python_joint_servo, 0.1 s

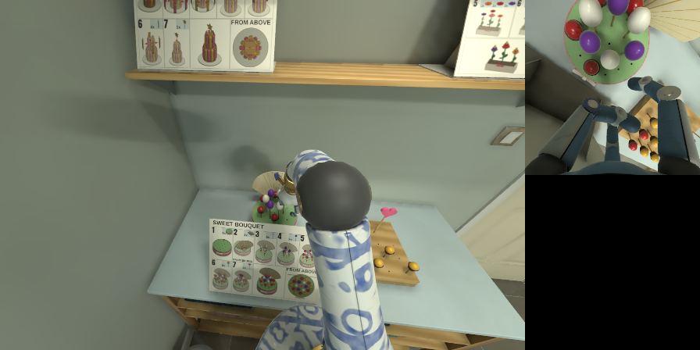R joints -35 27 -26 106 19 36 78, 554 125 1021, 26 6 -96, 19 -98 -1, 48, tips 0 28 103, 29 17 147, -29 17 146. Torso joints 593. Base. Camera 25 161 1628, 76 10 -64, 12 -99 0
arm.servo_j([-0.614, 0.464, -0.454, 1.847, 0.339, 0.625, 1.362])
arm.gripper.move(0.048)
arm.move_thumb(0.000, 0.028, 0.103)
arm.move_index(0.029, 0.017, 0.147)
arm.move_middle(-0.029, 0.017, 0.146)
torso.move(0.593)
base.move(0.000, 0.000, 0.000)

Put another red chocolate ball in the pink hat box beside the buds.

arm.servo_j([-0.448, 0.460, -0.407, 1.847, 0.462, 0.713, 1.265])
arm.move_thumb(0.000, 0.029, 0.103)
arm.move_middle(-0.030, 0.017, 0.147)
